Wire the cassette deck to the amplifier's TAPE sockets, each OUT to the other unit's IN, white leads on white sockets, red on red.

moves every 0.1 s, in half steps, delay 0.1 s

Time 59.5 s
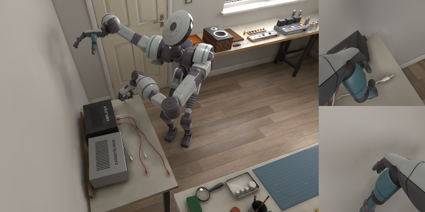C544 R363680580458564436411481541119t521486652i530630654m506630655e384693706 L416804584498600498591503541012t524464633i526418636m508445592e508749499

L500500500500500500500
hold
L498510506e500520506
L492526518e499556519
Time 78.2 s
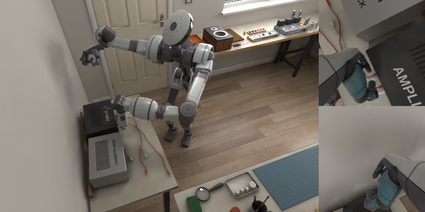C544 R372701557491570429404513525023t524526634i525585635m509554593e365721677 L413798520473571565467430563016t524467633i525416635m508446592e533748486

R516514476500494494500t500504500i500498500e490536450 L507490499
R518514477500494494500e492530456 L508488497
R517514475500496494500t500501500e493516465 L507492499
R524520462502494490500t500499500i500499500e492512458 L508480497
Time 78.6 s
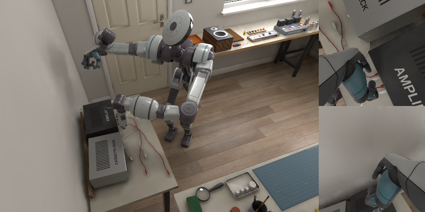C544 R375704551498571429404518521014t524533633i526582635m509554593e363730665 L414796519473571565467430563016t524467633i525416635m508446593e534746485

R544528442504488486500t501503498i501494498m500500498e490516431 L520454500
R566534426506482485500t500502500i500499500m499500500e488520408 L532428496500498500500
R581532415506478485500t500501500i500502500m500500501e493508397 L546410482500496500500
R589528416508478486500t500500501m500500501e494490404 L555410462500492500500
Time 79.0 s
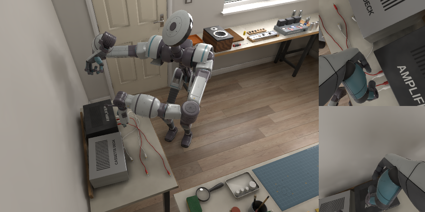C544 R384710541509572431404526514011t524535632i526578634m508554592e360733652 L418788519473571564467430563016t524467633i525416635m508446593e537743483

R596526421510478487500e496480405 L563428433500486500500
R598522426512478492500e498464410 L564450414502480501500
R602518428513478495500e501446414 L566464400503478499500
R606516432514480497500e506434412 L566468398503476499500
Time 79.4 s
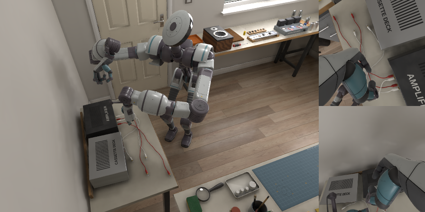C544 R403716525525575439406533502012t524535633i526581635m508554593e359730632 L429773507466571561461430560016t524467633i525416635m508446593e549736478

R613516437515480500500e515428402 L571470397500476500500
R620514442516478504500e524420395 L575466399500476500500
R624516448518480508500e532422386 L583468400500478500500
R627516451521482513500e545406382 L588470404500478500500e550490495
